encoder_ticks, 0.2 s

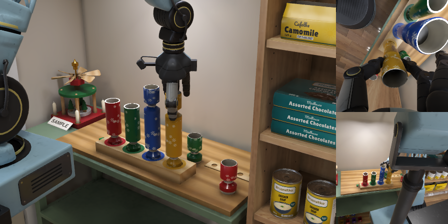R joints 5 22 -10 122 12 35 -50, 597 -116 236, 6 4 -100, 90 43 7, 33, tips 0 -29 175, 30 111 167, 0 27 177, -30 112 167. Torso joints 549. Camera -440 -733 717, 79 49 -38, 52 -85 -1
2109,2299,1936,3431,2185,2441,1485,33,0,-29,175,30,111,167,0,27,177,-30,112,167,549

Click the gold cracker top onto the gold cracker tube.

2108,2298,1935,3428,2183,2447,1487,79,0,-54,176,30,124,157,0,51,178,-30,125,157,549
